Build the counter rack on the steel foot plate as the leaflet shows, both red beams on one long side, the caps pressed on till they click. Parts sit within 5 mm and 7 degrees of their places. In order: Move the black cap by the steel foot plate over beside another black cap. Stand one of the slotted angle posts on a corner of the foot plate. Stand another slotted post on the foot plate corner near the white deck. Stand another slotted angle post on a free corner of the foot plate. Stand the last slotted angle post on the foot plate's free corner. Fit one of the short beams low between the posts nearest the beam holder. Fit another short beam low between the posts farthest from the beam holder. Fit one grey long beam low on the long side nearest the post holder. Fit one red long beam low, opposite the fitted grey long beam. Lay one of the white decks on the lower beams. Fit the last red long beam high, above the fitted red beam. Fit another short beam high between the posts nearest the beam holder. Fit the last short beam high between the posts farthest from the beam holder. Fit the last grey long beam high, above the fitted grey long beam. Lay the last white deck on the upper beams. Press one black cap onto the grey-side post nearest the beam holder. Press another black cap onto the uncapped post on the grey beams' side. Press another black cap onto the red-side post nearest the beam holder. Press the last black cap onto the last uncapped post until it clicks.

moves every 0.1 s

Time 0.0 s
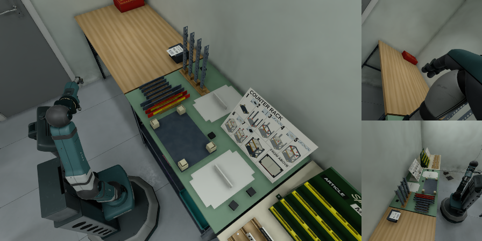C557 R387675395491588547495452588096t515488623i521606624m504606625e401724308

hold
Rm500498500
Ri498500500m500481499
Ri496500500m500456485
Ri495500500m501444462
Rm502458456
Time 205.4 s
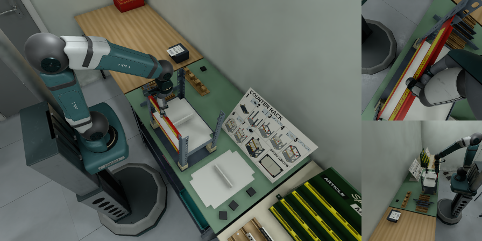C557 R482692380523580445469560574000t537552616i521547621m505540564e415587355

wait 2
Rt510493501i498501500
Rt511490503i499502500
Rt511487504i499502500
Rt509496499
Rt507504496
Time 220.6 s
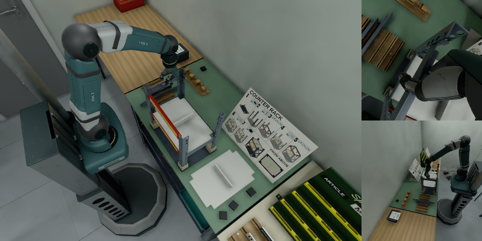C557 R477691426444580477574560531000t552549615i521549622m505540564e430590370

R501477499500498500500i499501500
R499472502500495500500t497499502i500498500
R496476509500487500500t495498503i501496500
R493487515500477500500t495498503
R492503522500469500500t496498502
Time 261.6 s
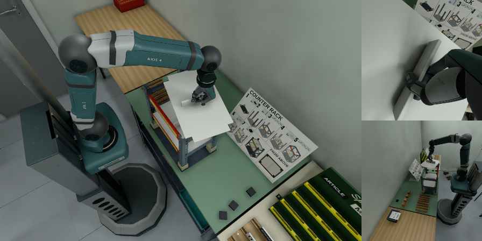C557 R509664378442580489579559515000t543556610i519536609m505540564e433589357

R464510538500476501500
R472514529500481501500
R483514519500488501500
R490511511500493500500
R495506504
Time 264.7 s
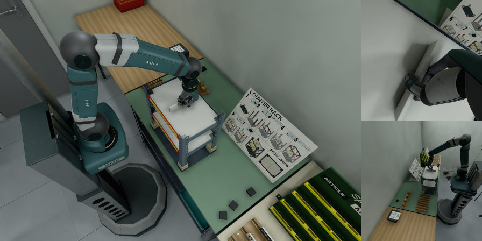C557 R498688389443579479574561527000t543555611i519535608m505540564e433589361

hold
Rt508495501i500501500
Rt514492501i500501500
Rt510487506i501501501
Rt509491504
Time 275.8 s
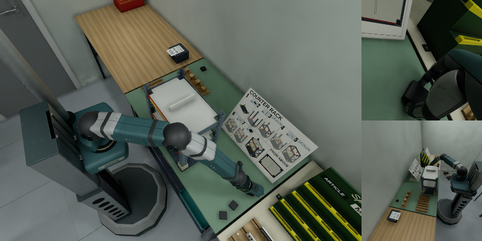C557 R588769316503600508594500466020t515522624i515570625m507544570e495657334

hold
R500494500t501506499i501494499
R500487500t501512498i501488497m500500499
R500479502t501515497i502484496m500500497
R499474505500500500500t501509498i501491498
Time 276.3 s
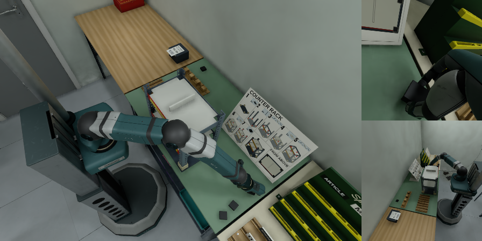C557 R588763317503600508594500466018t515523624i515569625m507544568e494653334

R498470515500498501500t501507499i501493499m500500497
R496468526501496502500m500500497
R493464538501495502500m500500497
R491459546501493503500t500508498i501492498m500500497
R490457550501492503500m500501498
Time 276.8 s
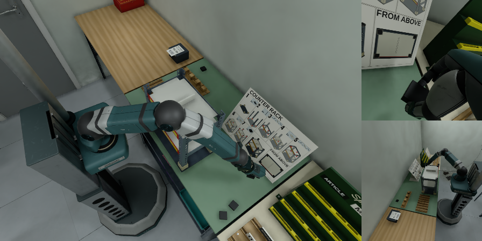C557 R584744334499600509597503475019t515523624i515569625m507544564e490636341

R490458553501492503500t500510498i501490498m500501498
R490459553501492503500t501512497i501488497
R490458554501492504500t502514497i502486497
R489459554501492504500t502516496i502485496
R489460555501492503500t502517496i503483495
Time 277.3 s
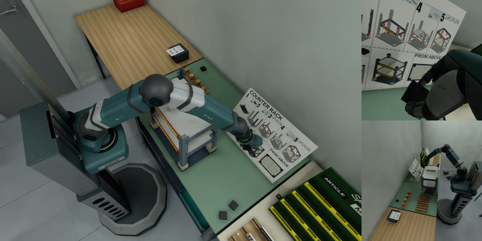C557 R578722361492599509599509489018t516524624i515569625m507545563e480619353

R487460555501492503500
R485460555500491503500t501517496
R481461555500490503500
R478464554500490503500
R471467552499489502500
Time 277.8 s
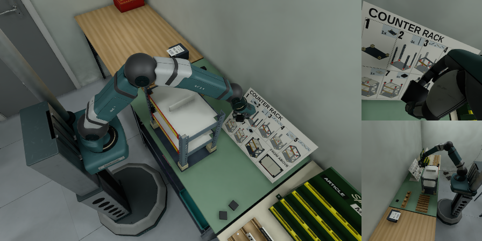C557 R567702388487599507599513506018t516523624i516568625m507545563e469608363

R464469550499488501500
R458470547499489501500
R456471545500489501500
R455472543500489501500
R453472543500489501500
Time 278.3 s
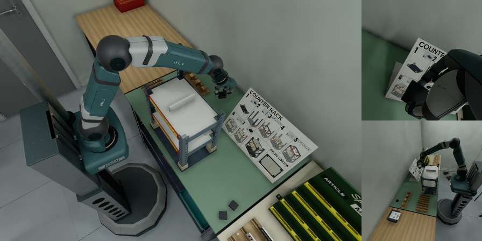C557 R545687410485599503596514526018t515523624i516568625m507545563e452597368

R452472542500489500500
R451472541501489500500
R450475541501489501500
R449478541501489501500
R447482541501490502500
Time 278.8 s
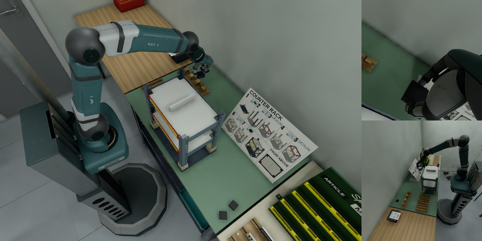C557 R519674429485599500588513545018t515523624i516568625m507545563e434590367

R447487539502491502500
R453494533502492501500
R462501526502493501500
R476507517t502518496
R488510510500498501500
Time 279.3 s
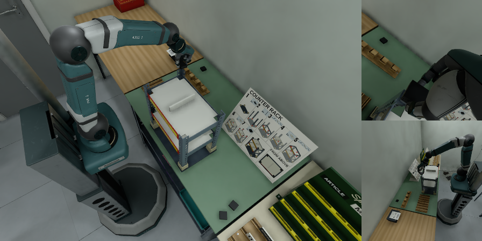C557 R500673442483599501583514555018t516523624i516568625m507545563e426588365

R495508504t502515497i501487497
R498503502t502509498i500492498
Rt501507499i500494499
hold
hold
R500504500500499500500i501492498
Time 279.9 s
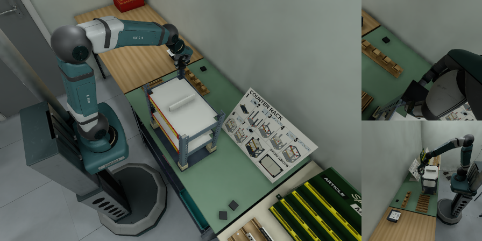C557 R499674442483598501582514555019t517523624i515570625m507545563e426589366

R500508501500498499500
R500510501
R501509499
R499506495
R498502491499500500500
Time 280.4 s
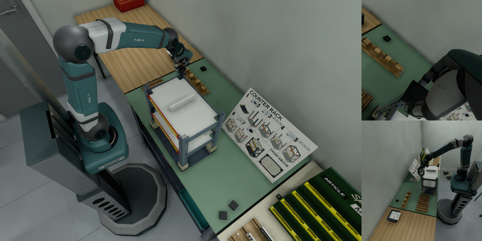C557 R499679442484599500581514557019t516523624i515569625m507545563e427589366

R498500489
R498500490500500499500
R498501493502500496500
R498502495504499494500t500508498i501491498
R498503496505499493500t500510498i502488498
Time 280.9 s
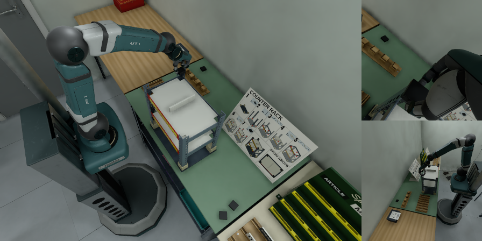C557 R498679438489599502582508557018t516524624i515570625m507545563e424588363

R498504498506500493500t500511497i502486497
R499504501504500496500t500513497i502483496
R500503504t500515496i502482495
R501502507501500500500t500517495i502480494
R501502508t500511498i502486497
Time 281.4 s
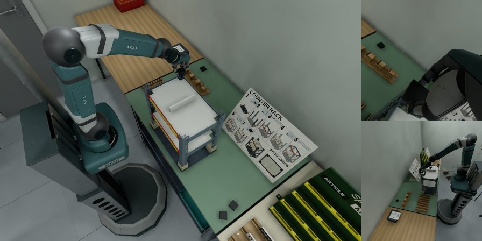C557 R498681440495599509582499558018t516524624i515569625m507545563e423588362

Rt500506499i501492499
hold
R500500500
hold
Rt501510498i502490497
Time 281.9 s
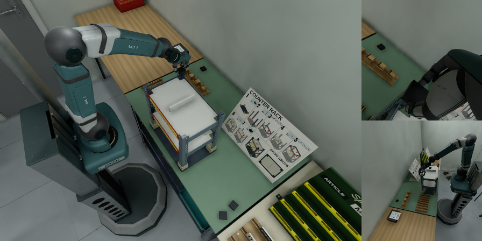C557 R499681441495599509582499558019t515523624i515570625m507545563e423588363

R500503501t502516496i503483495m500500501
R500506501t502518495i503482494
R500508500t502521494i503480494
R500510500t502525492i503477492
R500511500t503528491i504473491m500500499
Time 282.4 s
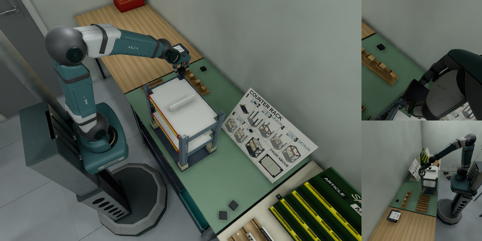C557 R499682441495599510582498558017t516524624i516569625m507545563e424588363

R499512501t503532489i504469488
R499512501t503535486i504465485
R499513501t503539483i503462482
hold
Rt503538484
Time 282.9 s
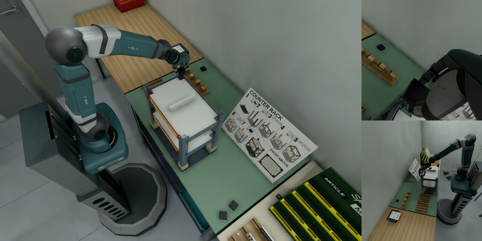C557 R499682441495599510582498558017t516525623i517568625m507545563e424588364

R500513500
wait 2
R501498501t502530490i503470489
R500495501t501511498i501489498
R500497501t500499500i500501500
R498496499t500498500i499503500
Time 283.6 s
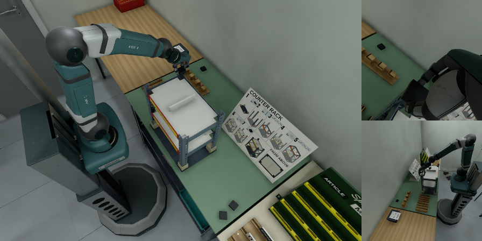C557 R499681441494599509582499558020t516523624i517570625m507545562e423588363

R499490500t500496500i500505500
R500484500t500489500i500511500m500499505
R501477499i499510500m500499506
R501471496t500494500i499505500m500500506
R505472484499502500500m500500506
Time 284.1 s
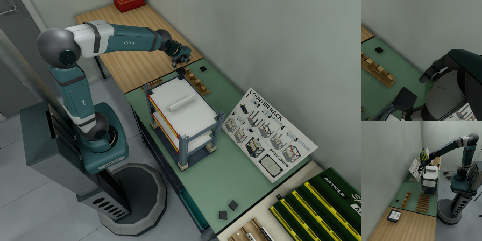C557 R499670440495599509582499557035t516513624i516581625m507544569e420587360

R509477469498504499500m500500506
R514487453497506498500
R518495441495507498500
R521502436494508498500
R522506434494509497500
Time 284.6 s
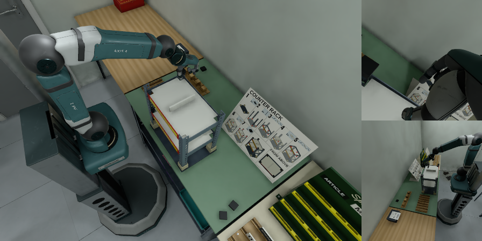C557 R508666413499600503588500547034t516513624i516580625m507544574e412587353

R523509432494509497500
R523510431494509498500
R523512431493509498500
R524515431493509498500
R523518432494510499500
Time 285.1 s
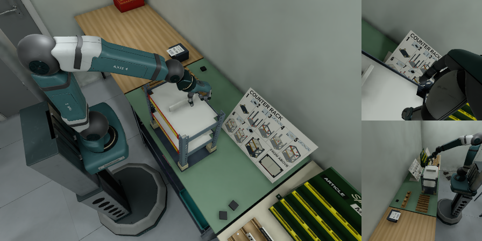C557 R520672380502600492595500532034t516513624i516580625m507544574e411587353

R524521433494510499500
R524526434494509499500
R524530436495509500500
R523534439495509500500
R523538441496508500500
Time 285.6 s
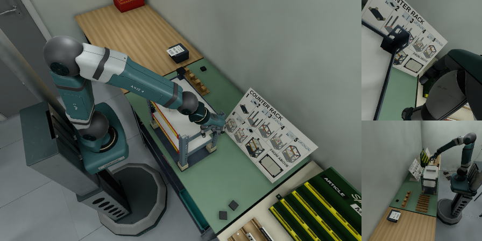C557 R532687349500599484599502516034t516513624i516580625m507544574e426588353

R523543444497508500500
R523547448497508500500
R521550451498507499500
R519552453498506499500
R516553454497506499500
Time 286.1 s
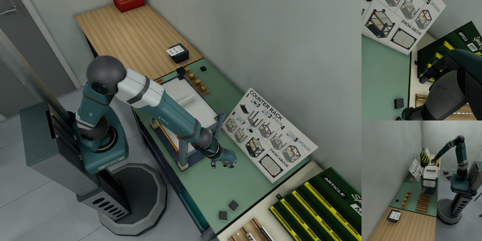C557 R544711325498598481600503503034t516513624i516580625m507544574e451596345

R514554454497505499500
R512556455497505499500
R510556456497504499500
R507557457496503499500
R504557458496503499500
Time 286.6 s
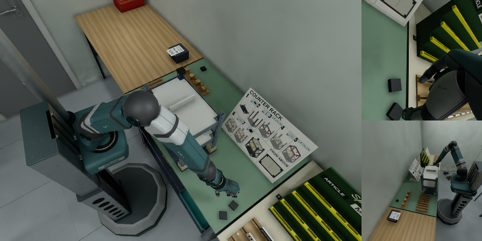C557 R549740302497597476600502495034t516513624i516580625m507544574e472614332

R502552462496503498500
R500546467496502498500
R499533477497501499500
R499522485498500500500
R500510493
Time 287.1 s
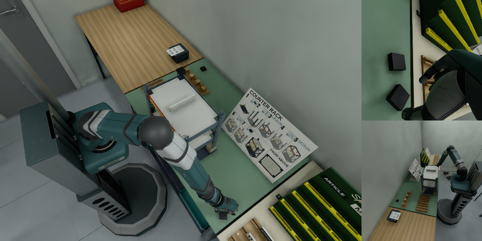C557 R550758289497596472600501493034t516513624i516580625m507544574e481630322

R500504497499500499500
hold
R499500500
R500500500
R500503500
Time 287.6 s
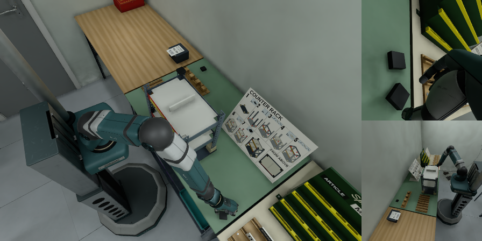C557 R550758289498596471600500493034t516513624i516580625m507544574e481631322

R500507500
R500512500
R500516499
R499518499
R499517500
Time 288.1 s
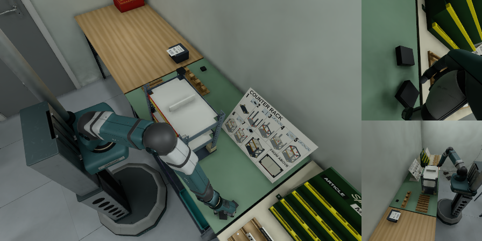C557 R550765288498596471600500493034t516513624i516580625m507544574e483636321

R500513500
R500509500
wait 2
Rt499500500
hold
Rt500506500i500494500
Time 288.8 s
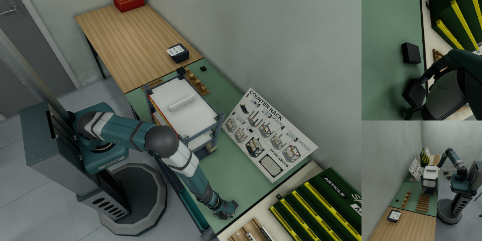C557 R550769288498596471600500493034t515513624i516580625m507544574e484639320

Rt500512500i500488500
Ri500488500
Rt500501500i500498500
Rt500505499i500495499m500500499
Rt501509498i501491498m500500497
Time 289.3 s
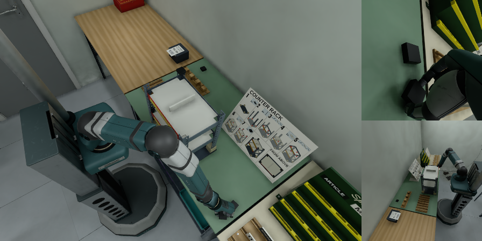C557 R550768288498596471600500493020t515522624i515570625m507544573e484639320

Rt501512498i501489498
Rt501511498i501489497m500500497
Rm500500497
Rt500511498m500500497
Rm500500497
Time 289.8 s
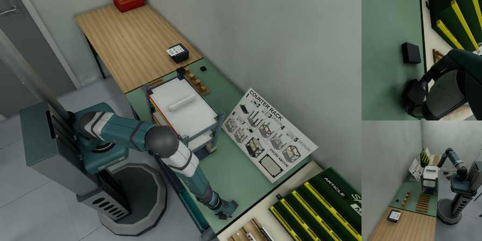C557 R550768288498596471600500493018t515523624i515569625m507544569e484639320

R500499500t501514497i502488497m500500497
R500493500t501516497i502486497m500500497
R500486501t501516496i502485496m500500497
R500479502m500500497
R500473505500499500500i502484496m500501498
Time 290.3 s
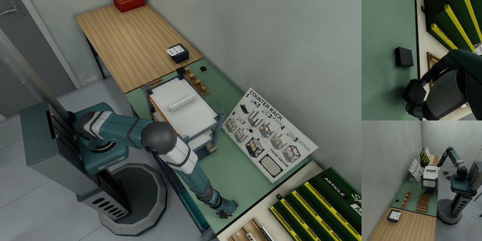C557 R550762289498596471600500493018t515524624i515569625m507544564e483635321

R500467512500497501500
R499462522500495502500
R499455531500493502500t501516496i502483495m500500499
R500450538500492502500t501517496
R500449541501492503500
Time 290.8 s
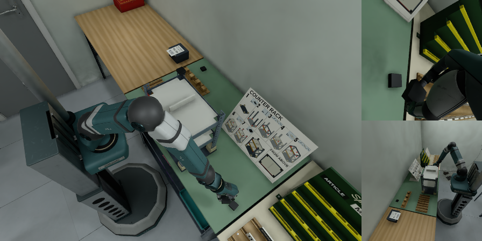C557 R549739303499595470600503504018t515524624i515569625m507545563e475617330

R499449542501492503500
R499448543500491503500
R500448543500491503500
R500448544501491503500
R500450544501491503500
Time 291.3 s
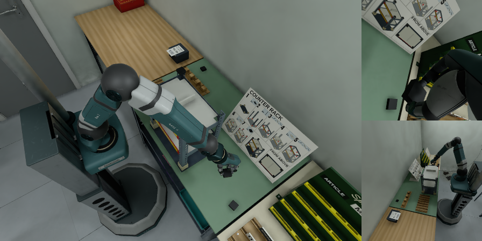C557 R548712325499595470598507520018t515524624i515569625m507545562e459601343

R500450545501491503500
R499449546501491502500
R499449547500490502500
R498451547500490502500
R498452547500490502500
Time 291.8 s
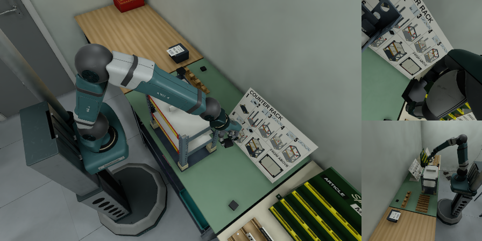C557 R547686348501595470593510536018t515524624i515569625m507545562e444592352

R498453549500490502500
R496460552500489503500
R495470553500489503500
R495485546500491502500
R495499536500493501500
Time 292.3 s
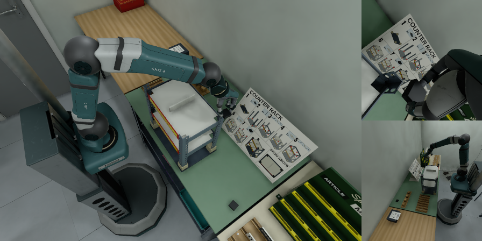C557 R544671372503595470584514552018t515524624i515569625m507545562e437590357

R497508523500495501500
R498511512
R499508505
hold
hold
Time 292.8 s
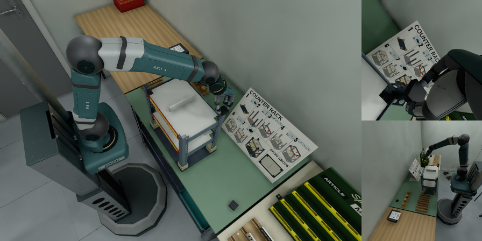C557 R543674376503595470582514555018t515524624i515569625m507545562e437590358

R500500501
hold
hold
R500502500t500518495i503482495
R500504501500499499500t500519495i503481495
R500506501499498499500
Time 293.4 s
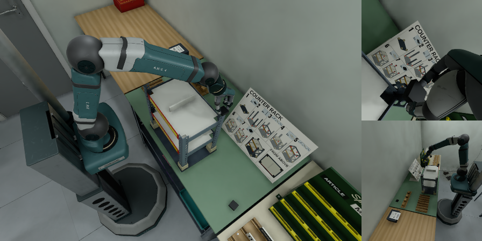C557 R543676376504595470582514556018t514524624i515569625m507545562e438590358

R500507501499498499500
R500508500
R499509500
R496506500
R492502501
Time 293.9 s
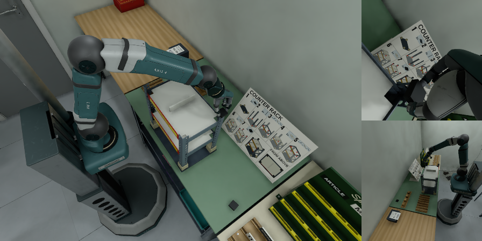C557 R542679377505595470581514557018t513524624i514569625m507545562e438591358

R489501502
R489501502500500500500
R492502501501500497500
R495503500501500492500
R496503500501500490500
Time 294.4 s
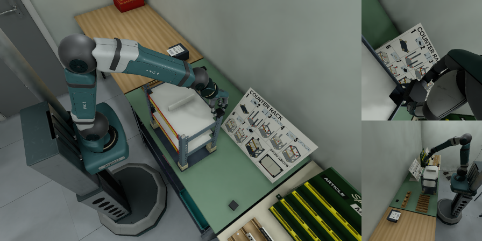C557 R539680377513595471582506557017t513525624i514570625m507545562e433589357

R497504500501500491500t503517496
R501505499501500494500
R504504499
R507505499
R508505499
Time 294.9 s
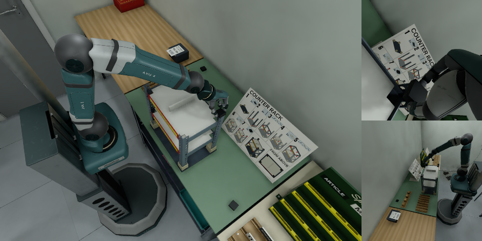C557 R541680376520594472582500557017t513525624i514570625m507545562e432589357

hold
R502505500
hold
hold
R501502501
R501498501
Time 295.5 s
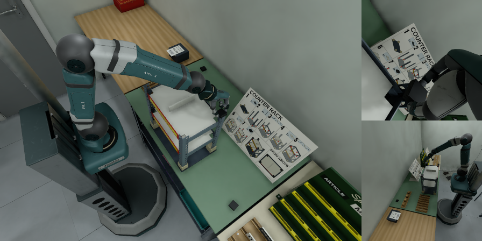C557 R541680376519594472582500557017t513525624i514570625m507545562e432589357

R501494501
R501490501501500500500
R500490501
R500492501
R500495500500500500500
